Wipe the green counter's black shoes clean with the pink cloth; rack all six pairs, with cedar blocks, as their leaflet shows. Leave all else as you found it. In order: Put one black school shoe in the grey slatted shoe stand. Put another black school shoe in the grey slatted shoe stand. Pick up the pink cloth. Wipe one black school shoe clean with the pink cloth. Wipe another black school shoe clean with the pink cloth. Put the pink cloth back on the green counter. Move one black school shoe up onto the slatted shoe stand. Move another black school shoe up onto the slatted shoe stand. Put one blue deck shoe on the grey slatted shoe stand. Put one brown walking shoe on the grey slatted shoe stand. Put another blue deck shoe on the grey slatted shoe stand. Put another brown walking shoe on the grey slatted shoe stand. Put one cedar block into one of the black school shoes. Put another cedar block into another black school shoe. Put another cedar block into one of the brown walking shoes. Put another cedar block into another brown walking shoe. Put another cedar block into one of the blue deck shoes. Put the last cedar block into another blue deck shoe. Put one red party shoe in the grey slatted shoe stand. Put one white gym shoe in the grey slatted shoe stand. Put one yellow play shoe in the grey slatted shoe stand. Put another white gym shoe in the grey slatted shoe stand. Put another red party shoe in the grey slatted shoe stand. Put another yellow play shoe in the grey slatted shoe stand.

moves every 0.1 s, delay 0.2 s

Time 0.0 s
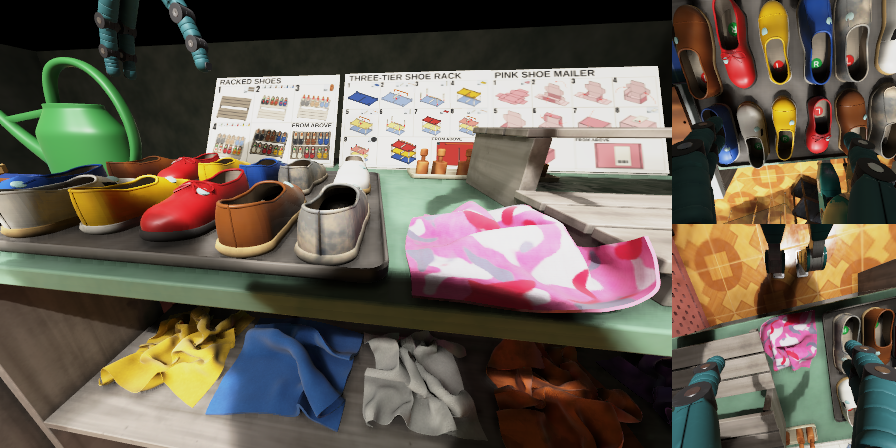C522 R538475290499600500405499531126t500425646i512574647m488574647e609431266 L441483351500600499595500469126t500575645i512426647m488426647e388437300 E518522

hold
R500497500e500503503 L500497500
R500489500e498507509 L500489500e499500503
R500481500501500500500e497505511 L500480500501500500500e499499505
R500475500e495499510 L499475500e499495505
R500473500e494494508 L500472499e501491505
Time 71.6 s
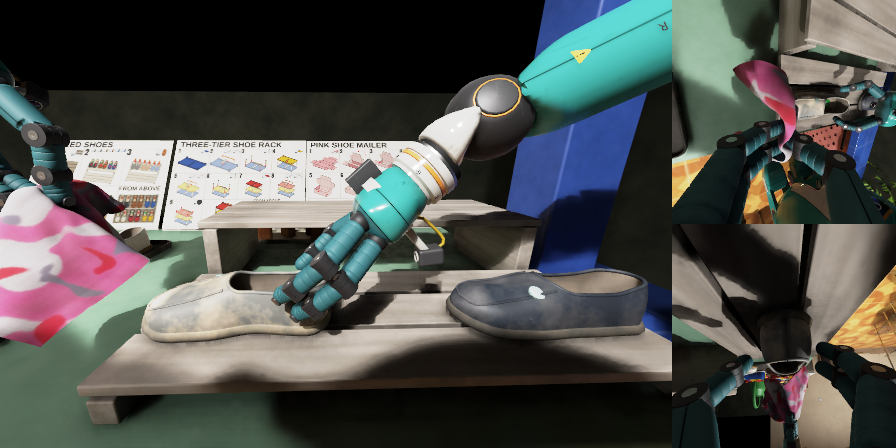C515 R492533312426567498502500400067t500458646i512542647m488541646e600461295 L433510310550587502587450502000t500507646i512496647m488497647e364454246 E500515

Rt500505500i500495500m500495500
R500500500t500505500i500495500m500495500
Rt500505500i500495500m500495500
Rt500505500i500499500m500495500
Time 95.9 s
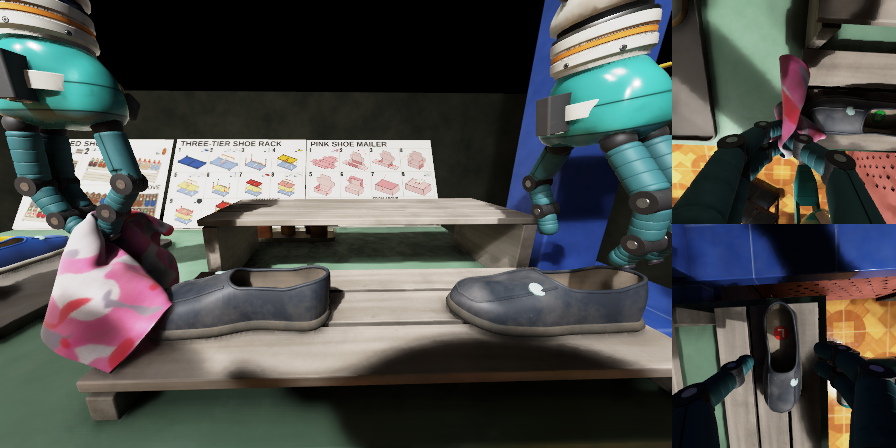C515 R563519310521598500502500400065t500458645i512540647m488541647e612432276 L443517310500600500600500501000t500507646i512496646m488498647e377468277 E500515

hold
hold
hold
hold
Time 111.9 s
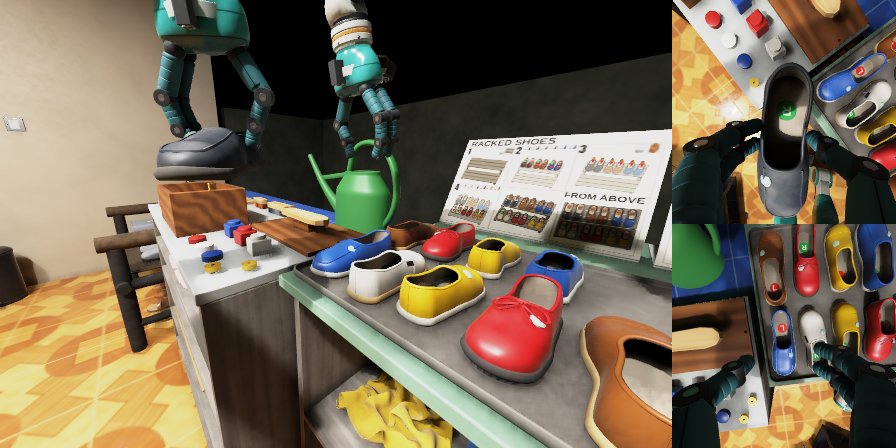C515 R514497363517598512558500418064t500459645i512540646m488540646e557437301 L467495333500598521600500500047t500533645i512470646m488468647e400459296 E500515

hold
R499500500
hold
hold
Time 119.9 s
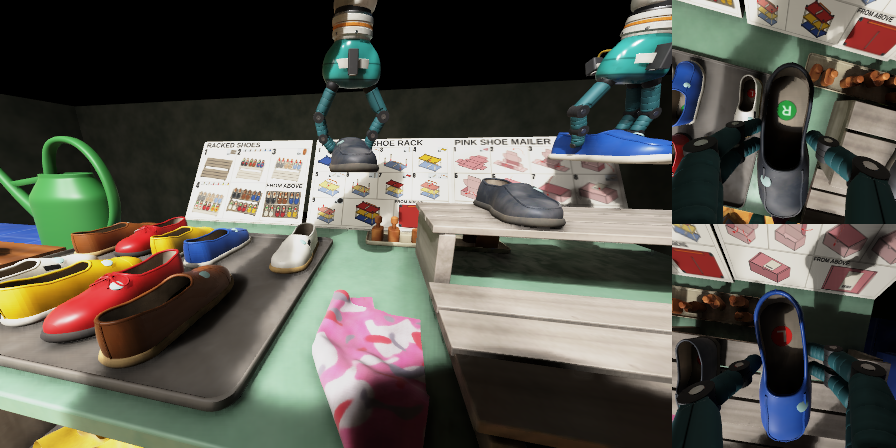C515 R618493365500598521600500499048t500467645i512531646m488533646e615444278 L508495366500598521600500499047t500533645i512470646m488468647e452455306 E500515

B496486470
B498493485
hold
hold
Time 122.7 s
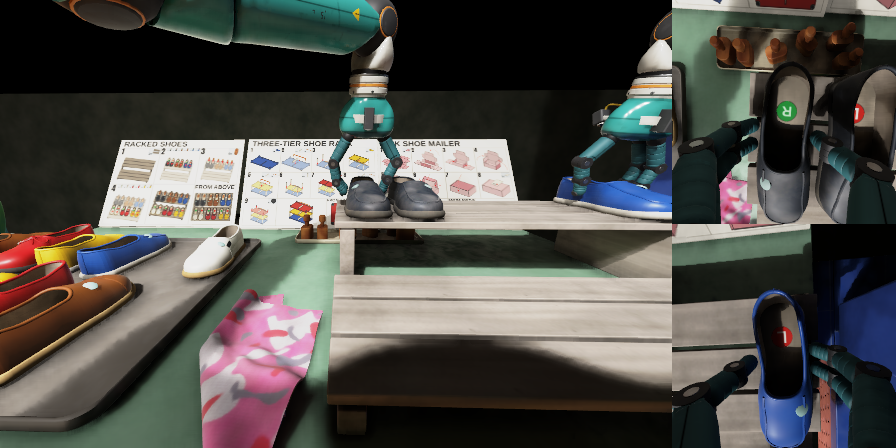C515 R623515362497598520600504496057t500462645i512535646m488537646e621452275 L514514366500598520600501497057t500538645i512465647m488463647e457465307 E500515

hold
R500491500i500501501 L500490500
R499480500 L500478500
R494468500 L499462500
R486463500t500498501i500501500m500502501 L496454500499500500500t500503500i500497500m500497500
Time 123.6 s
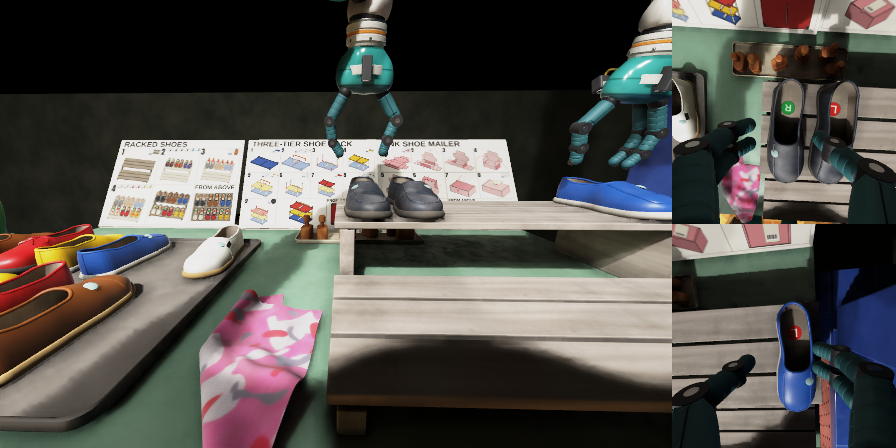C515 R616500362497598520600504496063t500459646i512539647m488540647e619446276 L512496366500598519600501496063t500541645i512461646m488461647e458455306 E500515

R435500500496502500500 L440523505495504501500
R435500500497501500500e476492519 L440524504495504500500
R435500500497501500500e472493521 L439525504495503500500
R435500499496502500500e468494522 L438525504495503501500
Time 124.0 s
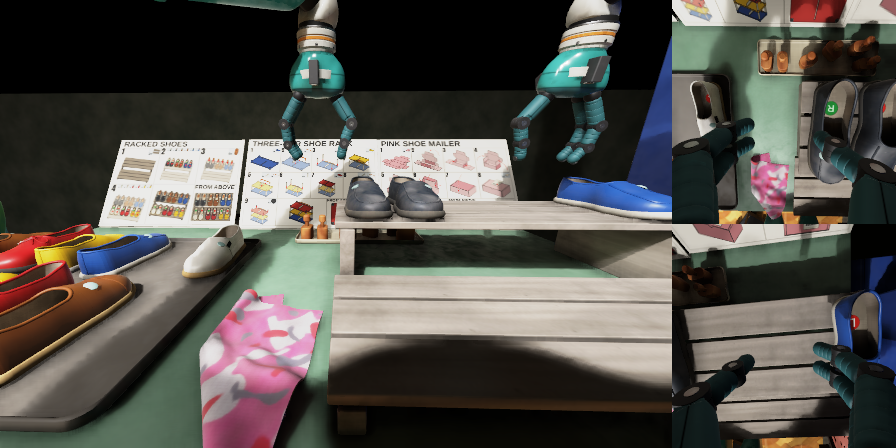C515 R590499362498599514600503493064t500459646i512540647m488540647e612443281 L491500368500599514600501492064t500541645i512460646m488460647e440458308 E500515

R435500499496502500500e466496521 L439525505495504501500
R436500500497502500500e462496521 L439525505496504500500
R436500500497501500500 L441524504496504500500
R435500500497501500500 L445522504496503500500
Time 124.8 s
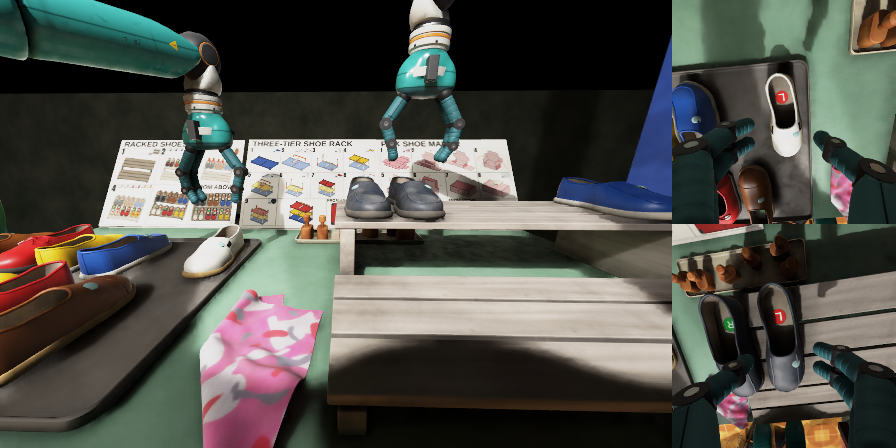C515 R533499362500600505599501488064t500459646i512540647m488540647e579441299 L441520372500600501598500482064t500541645i512460646m488460647e412468303 E500515

R457500500498501500500 L500500500
R473500500499501500500
R488500500
R496500500
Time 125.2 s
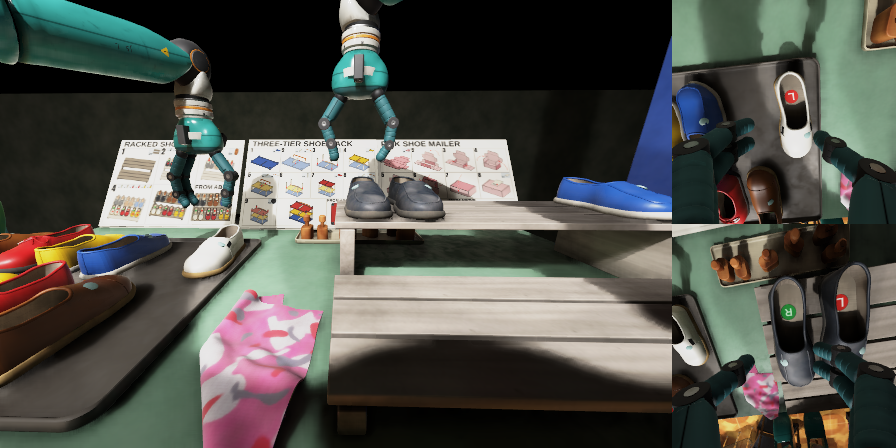C515 R509499362500600500599500486064t500459646i512540647m488540647e556444303 L438521372500600500598500480064t500541645i512460646m488460647e411469302 E500515

hold
hold
B500501500
B500504501
B501507502
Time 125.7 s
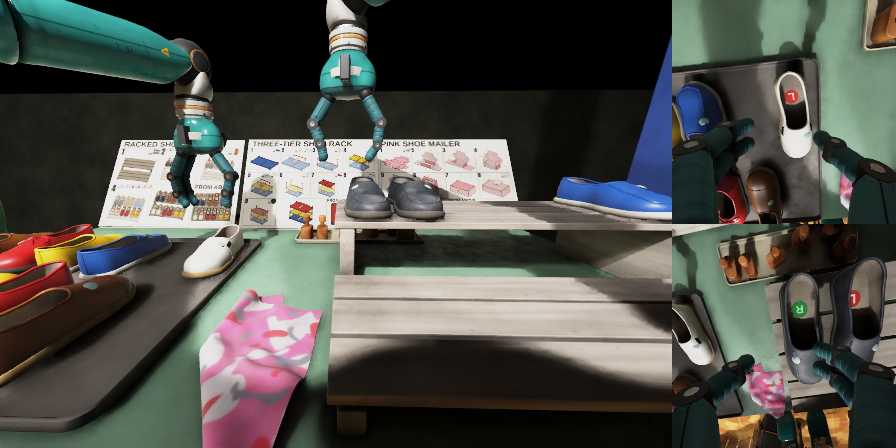C515 R506499362500600500599500485064t500459646i512540647m488540647e553445303 L438521372500600500598500481064t500541645i512460646m488460647e411469302 E500515

B502511503
B502515504
B502519505
B502523505
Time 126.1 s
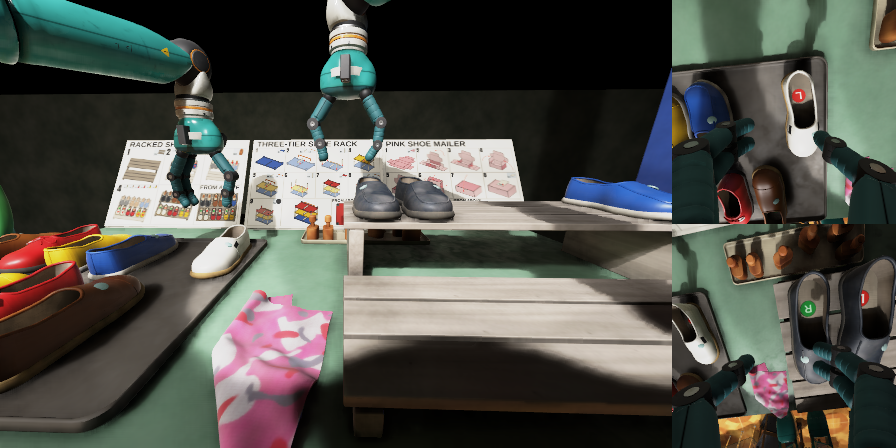C515 R506499362500600500599500485064t500459646i512540647m488540647e554445303 L438521372500600500598500481064t500541645i512460646m488460647e412469302 E500515

B503526506
B503528507
B504530508
B504533508
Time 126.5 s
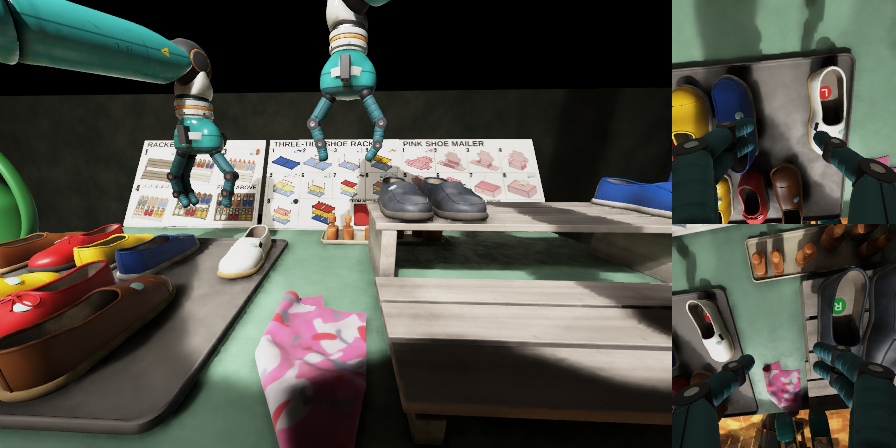C515 R506499362500600500599500485064t500459646i512540647m488540647e555445303 L438521372500600500598500481064t500541645i512460646m488460647e413469302 E500515

B504535508
B504536509
B504537509
B504538509
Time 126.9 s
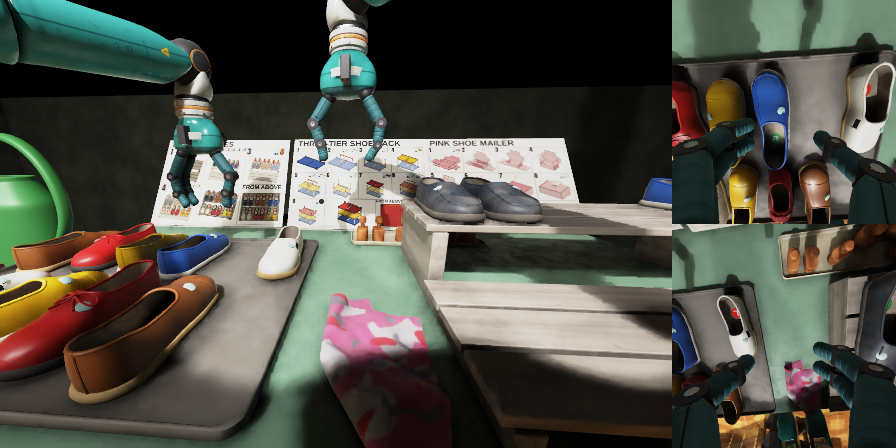C515 R506499362500600500599500485064t500459646i512540647m488540647e555445303 L438521372500600500598500481064t500541645i512460646m488460647e413469302 E500515

B504539510
B504539510
B504538509
B504537509
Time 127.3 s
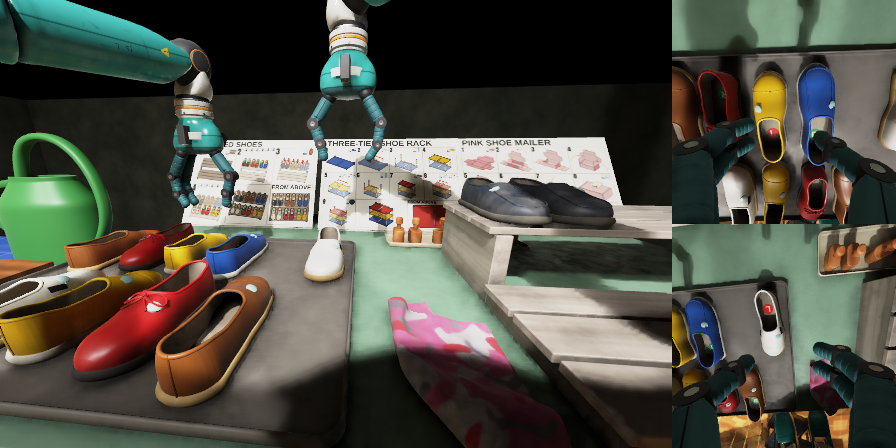C515 R506499362500600500599500485064t500459646i512540647m488540647e555445303 L438521372500600500598500481064t500541645i512460646m488460647e413469302 E500515

B504535509
B504534509
B504532508
B503530507
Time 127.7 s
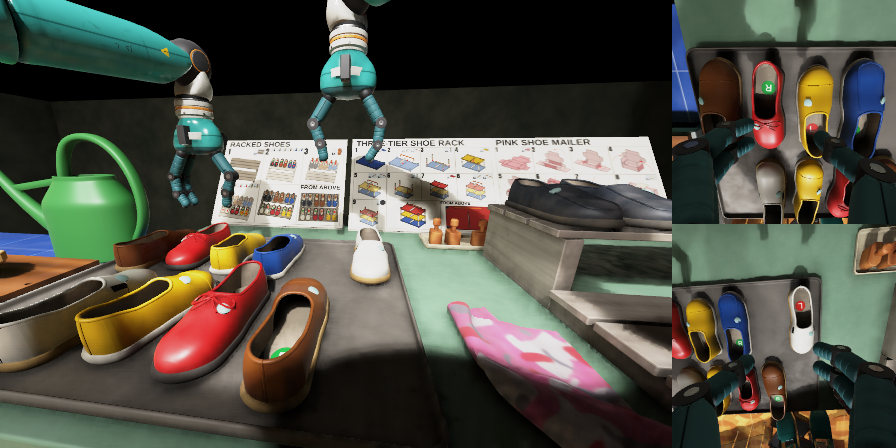C515 R506499362500600500599500485064t500459646i512540647m488540647e555445303 L438521372500600500598500481064t500541645i512460646m488460647e413469302 E500515

B503527507
B503525506
B503521505
B502517504
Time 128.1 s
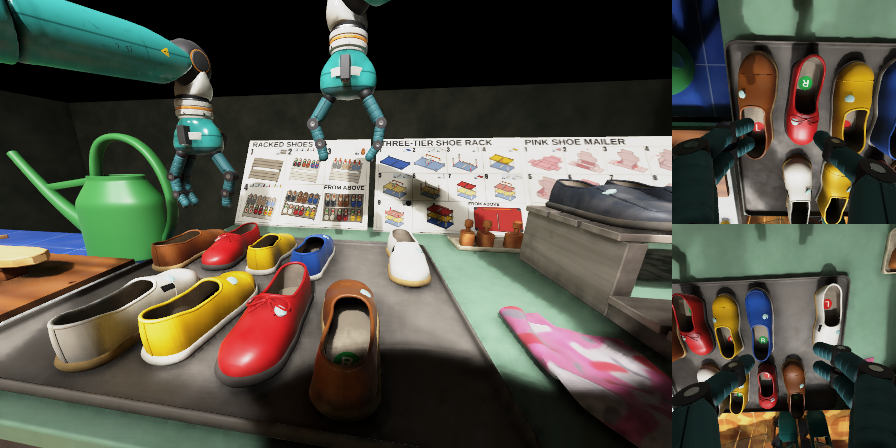C515 R506499362500600500599500485064t500459646i512540647m488540647e554445303 L438521372500600500598500481064t500541645i512460646m488460647e413469302 E500515

B501514504
B501510503
B501506501
hold
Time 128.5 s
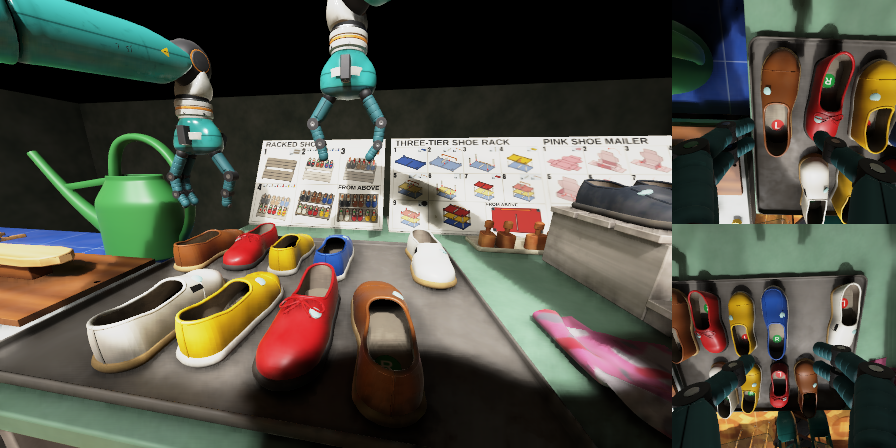C515 R506499362500600500599500485064t500459646i512540647m488540647e553445303 L438521372500600500598500481064t500541645i512460646m488460647e412469302 E500515

hold
hold
hold
hold
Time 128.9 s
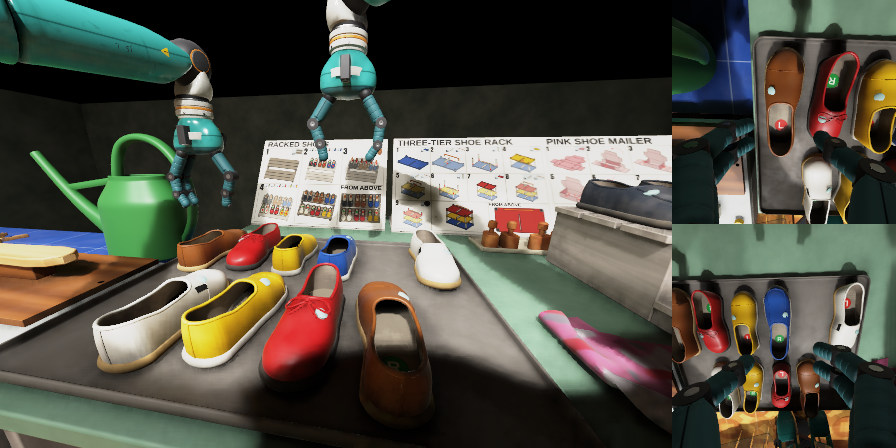C515 R506499362500600500599500485064t500459646i512540647m488540647e553445303 L438521372500600500598500481064t500541645i512460646m488460647e411469302 E500515

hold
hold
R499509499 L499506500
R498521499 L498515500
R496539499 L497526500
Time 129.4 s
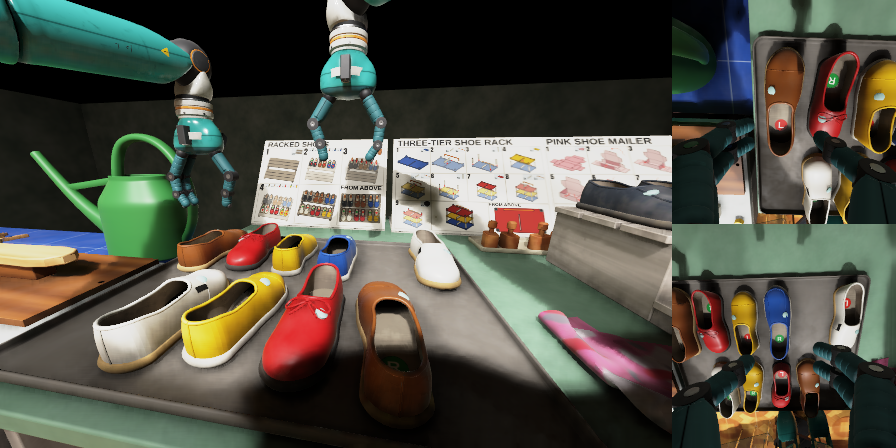C515 R506499362500600500599500485064t500459646i512540647m488540647e553445303 L438521372500600500598500481064t500541645i512460646m488460647e411469302 E500515

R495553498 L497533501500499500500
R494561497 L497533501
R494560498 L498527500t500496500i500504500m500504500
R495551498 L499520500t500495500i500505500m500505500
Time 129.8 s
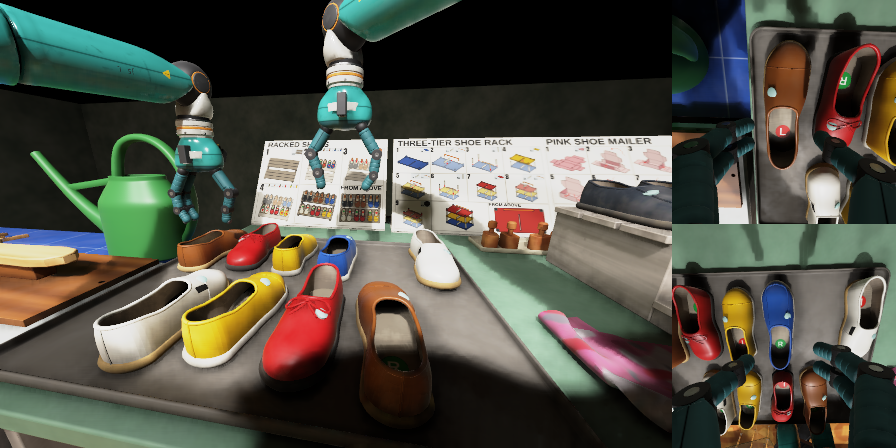C515 R505514362500600500599500485064t500459646i512540647m488540647e554452305 L437531372500600500598500481064t500541645i512460646m488460647e410474302 E500515

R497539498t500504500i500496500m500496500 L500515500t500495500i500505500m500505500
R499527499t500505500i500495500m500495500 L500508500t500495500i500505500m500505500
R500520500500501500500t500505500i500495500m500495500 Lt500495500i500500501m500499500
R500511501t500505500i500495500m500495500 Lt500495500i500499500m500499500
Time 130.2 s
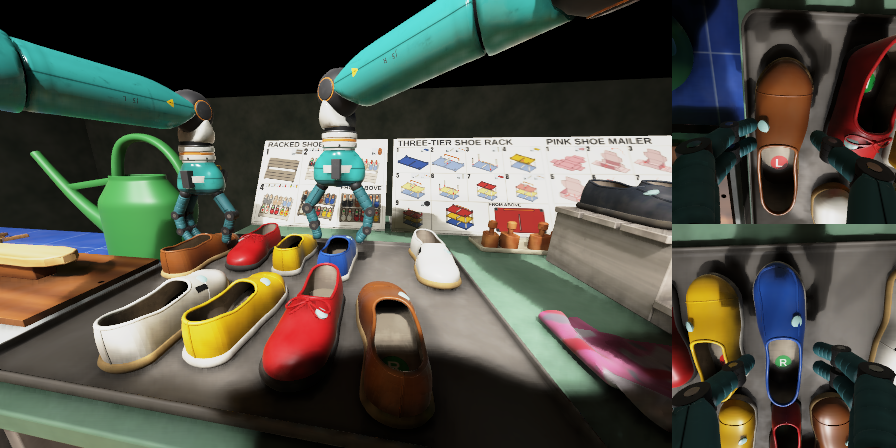C515 R502536361500600500599500485063t500459646i512539647m488539647e553463307 L437541372500600500598500482057t500537645i512463646m488463646e411478302 E500515

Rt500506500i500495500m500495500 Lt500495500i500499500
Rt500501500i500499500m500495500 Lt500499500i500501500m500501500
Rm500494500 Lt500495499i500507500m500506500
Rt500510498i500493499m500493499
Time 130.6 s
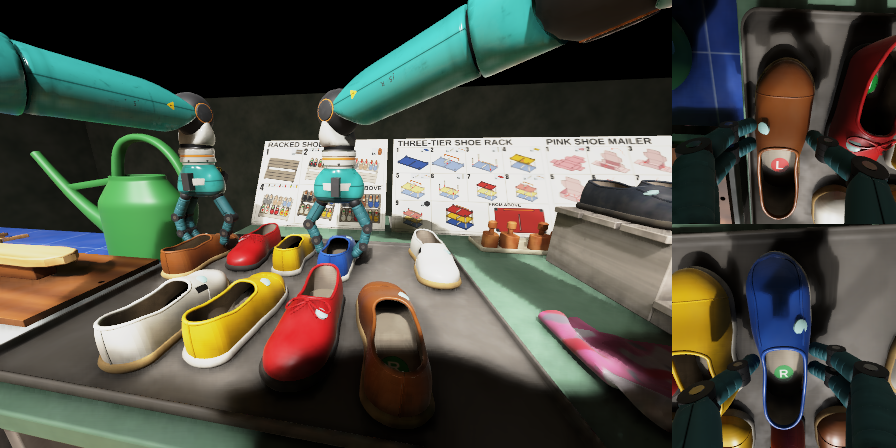C515 R502542361500600500599500485051t500465646i512534647m488533647e552467307 L437541372500600500598500481053t500532646i512462647m488462646e411478302 E500515

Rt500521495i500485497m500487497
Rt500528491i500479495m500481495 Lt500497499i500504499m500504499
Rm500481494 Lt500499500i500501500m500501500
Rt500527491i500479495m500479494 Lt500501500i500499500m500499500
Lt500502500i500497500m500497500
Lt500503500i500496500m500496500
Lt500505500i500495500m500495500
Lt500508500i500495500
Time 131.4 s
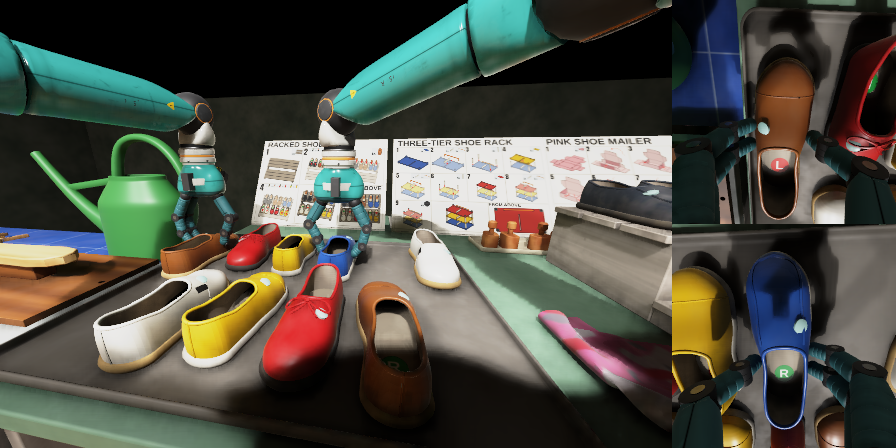C515 R502542361500600500599500485048t500467645i512533647m488532647e552466307 L436541372500600500598500481054t500533645i512462646m488461647e411478302 E500515

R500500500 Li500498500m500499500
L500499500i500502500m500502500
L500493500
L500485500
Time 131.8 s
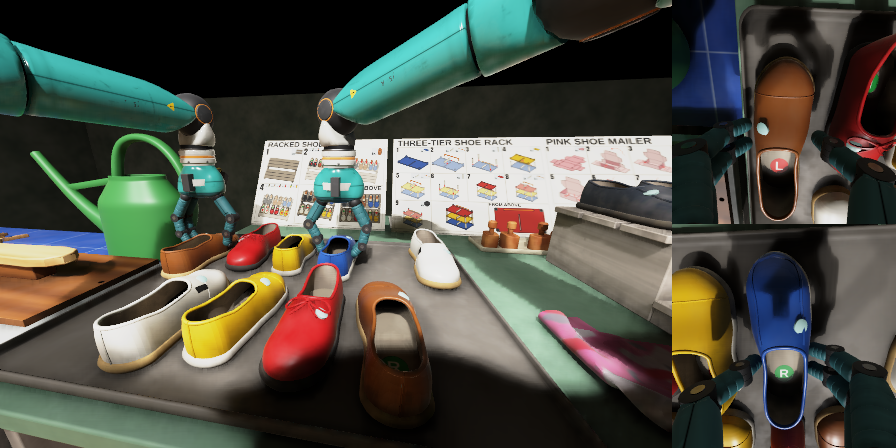C515 R502542361500600500599500485048t500467645i512533647m488532647e552466307 L437542372500600500598500481066t500540645i512457647m488457647e411479302 E500515

L500475500
L500468500
L500472500
L500481500
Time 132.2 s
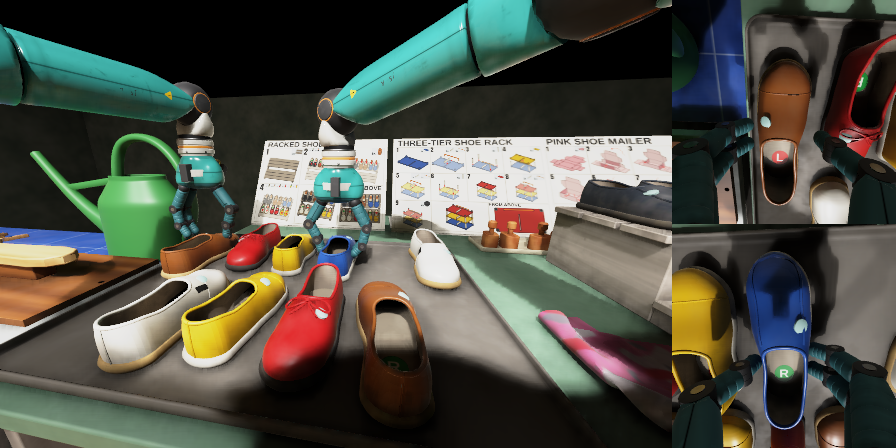C515 R502542361500600500599500485048t500467645i512533647m488532647e552466307 L436536372500600500598500482065t500541645i512459647m488459647e410476302 E500515

L500491500
hold
L500500500
hold
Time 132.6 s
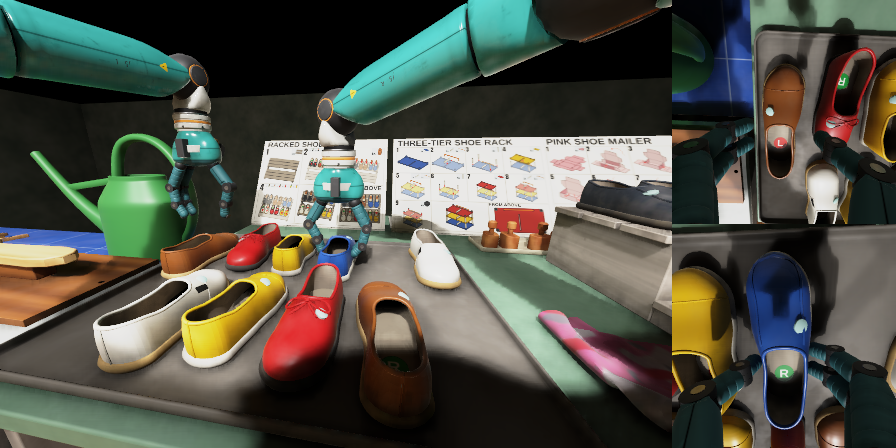C515 R502542361500600500599500485048t500467645i512533647m488532647e552466307 L437527372500600500598500481065t500541645i512459647m488459647e410471302 E500515

L500501499
L497504493
L494507486500499500500
L494512484
L495518485
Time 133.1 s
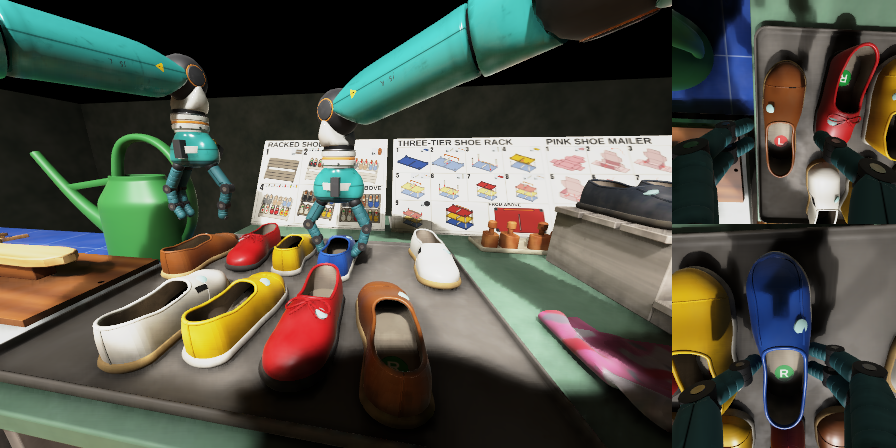C515 R502542361500600500599500485048t500467645i512533647m488532647e552466307 L436528370500600500598500482065t500541645i512459647m488459647e408472301 E500515

L497522491
L499522497t500496500i500504500m500504500
L500521500t500495500i500505500m500505500
L500518501t500495500i500505500m500505500
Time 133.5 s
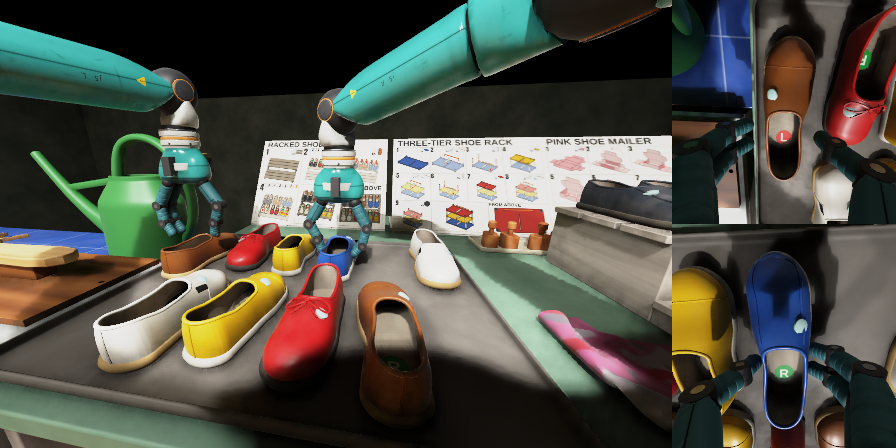C515 R502542361500600500599500485048t500467645i512533647m488532647e552466307 L434535365500600500598500482065t500541645i512459647m488459647e401475298 E500515

L500510500t500495500i500505500m500505500
L500503500t500495500i500505500m500505500
Lt500495500i500505500m500505500
Lt500501500i500505500m500505500
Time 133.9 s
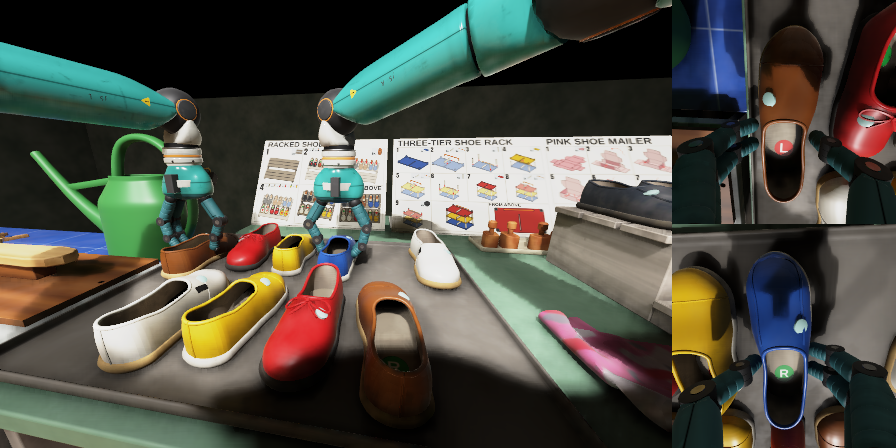C515 R502542361500600500599500485048t500467645i512533647m488532647e552466307 L434541365500600500598500482053t500535646i512465647m488465647e402479297 E500515

Lt500499500i500501500m500501500
Lt500489498i500507499m500507499
R500498500 L501499500t500479495i500513497m500513497
R500491500 L501491500t500473491i500519495m500519495
R500480500 L500479500500499500500i500519495
R502463498500503500500 L501463500500497500500t500474491i500521494m500521494
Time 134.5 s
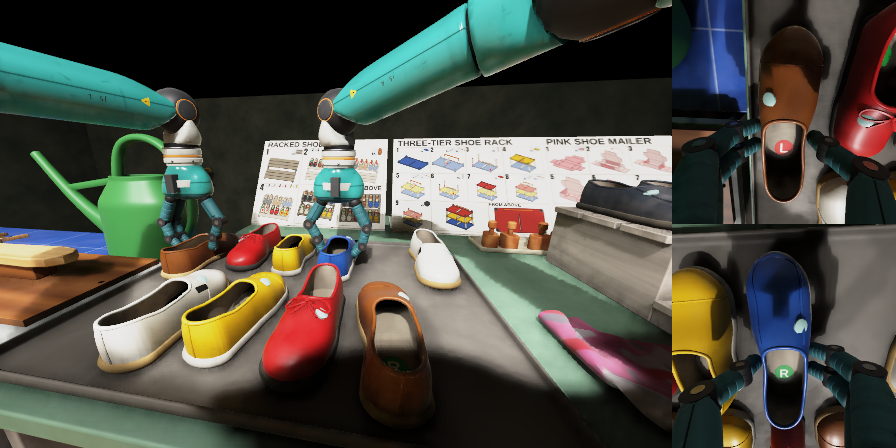C515 R502542361500600500599500485048t500467645i512533647m488532647e552466307 L434541365500600500598500482048t500533646i512468647m488468647e402478297 E500515

R505452494500508500500 L503453500500493500500t500475492
R512457487500518500500e523467496 L507459500500483500500
R520471479500529500500e533467494 L512472501500472500500
R525481474499537500500 L516482502500464500500
